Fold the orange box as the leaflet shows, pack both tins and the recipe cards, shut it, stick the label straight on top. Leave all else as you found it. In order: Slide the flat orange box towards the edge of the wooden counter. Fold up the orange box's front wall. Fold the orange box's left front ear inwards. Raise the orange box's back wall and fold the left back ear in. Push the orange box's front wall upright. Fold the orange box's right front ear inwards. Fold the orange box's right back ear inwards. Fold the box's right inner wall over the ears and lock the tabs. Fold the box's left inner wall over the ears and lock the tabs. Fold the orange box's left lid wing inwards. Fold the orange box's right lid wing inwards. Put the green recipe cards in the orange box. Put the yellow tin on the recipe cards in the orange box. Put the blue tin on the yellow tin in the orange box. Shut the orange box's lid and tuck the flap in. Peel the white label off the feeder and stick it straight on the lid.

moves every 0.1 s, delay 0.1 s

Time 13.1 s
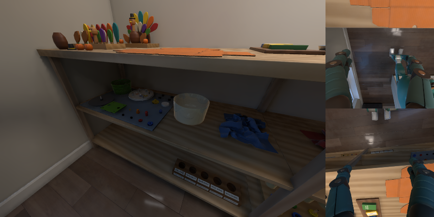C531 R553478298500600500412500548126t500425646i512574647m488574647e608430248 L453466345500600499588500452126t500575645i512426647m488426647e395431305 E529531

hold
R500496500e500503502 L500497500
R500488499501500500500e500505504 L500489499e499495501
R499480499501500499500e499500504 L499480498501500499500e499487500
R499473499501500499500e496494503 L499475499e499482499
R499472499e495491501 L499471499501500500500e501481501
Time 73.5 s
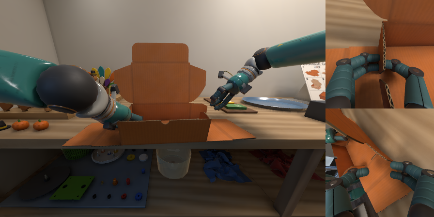C517 R549530353428569499547549574042t500470629i512529631m488529631e598482280 L471542337510562578600493494000t500509627i512493629m488493629e397486272 E500517

R484505512508502507500
R480503504505503505500
R479503494500504502500
R483502485494507501500e519495490
R489502480489510501500e523492487
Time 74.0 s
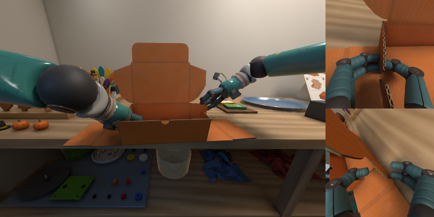C517 R539531355422563509547547575042t500470629i512529631m488529631e603484277 L471542337510562578600493494000t500509627i512493629m488493629e397486272 E500517

R491501479487514500500
R490503480487517499500
R487503484491519497500
R484505486495520493500
R482505487498518490500
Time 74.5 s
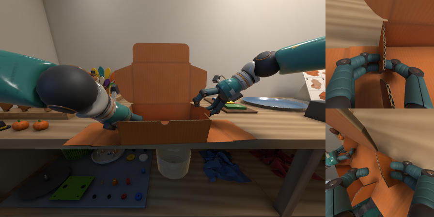C517 R533532345429568520568557546042t500470629i512529631m488530631e613475271 L471542337510562578600493493000t500509627i512493629m488493629e397486272 E500517

R481506489499516488500
R479506491501514488500
R478506492504510490500
R476504495504507493500
R472502501503503496500e478496513
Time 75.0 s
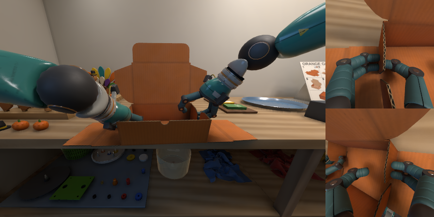C517 R523535339451578539587540529044t500470629i512532631m488530631e603456276 L471542337510562578600493493000t500509627i512493629m488493629e397486272 E500517

R474501509503502497500e479504513
R478503514503503496500i500497499
R483502515503504495500
R489502512503504495500
R494502508503502496500
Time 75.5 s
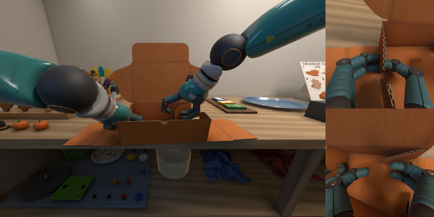C517 R512535344459579546591532526042t500470629i512529630m488529631e592457282 L471542337510562578600493493000t500509627i512493629m488493629e397486272 E500517

hold
hold
hold
R505500498499499502500i500500501
R510498493497498504500
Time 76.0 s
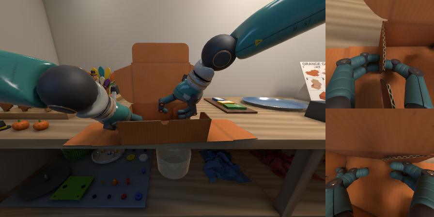C517 R511535345461579548592529526042t500470629i512528630m488529631e592457282 L471542337510562578599493493000t500509627i512493629m488493629e397486272 E500517

R518494490494496507500
R525492489493495508500i500501500
R531489493493496507500
R534487497493497505500t500501500i500499500
R536483500491498503500i500499500m500499500
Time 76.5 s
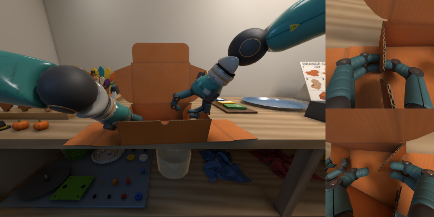C517 R524530340449578537586543528042t500470629i512529631m488529631e607457273 L471542337510562578599493493000t500509627i512493629m488493629e397486272 E500517

R536484500489499502500
R531490502486501503500t500501500
R524499504483502504500
R513510505483503504500
R504518506486503504500
